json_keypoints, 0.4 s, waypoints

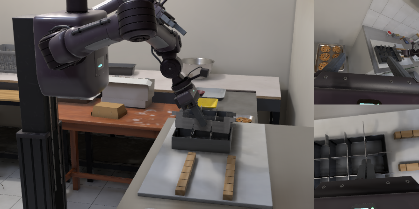R 491 -79 90, 51 -2 -86, -4 -100 0, 1. L 339 482 323, 73 -47 -50, -31 -87 38, 110. Base. Camera 561 -1433 554, -15 95 -29, 99 16 0
{"right": {"points": [430.1, -76.6, 193.5, 491.4, -68.9, 90.0, 490.5, -89.7, 90.1]}, "left": {"points": [252.0, 538.3, 383.1, 319.4, 425.0, 347.8, 359.3, 538.7, 298.8]}, "base": [0.0, 0.0, 0.000]}

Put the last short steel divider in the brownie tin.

{"right": {"points": [432.9, -76.2, 186.1, 494.4, -68.9, 82.9, 493.6, -88.8, 83.0]}, "left": {"points": [251.8, 538.3, 383.2, 319.3, 425.1, 347.7, 359.2, 538.8, 298.9]}}
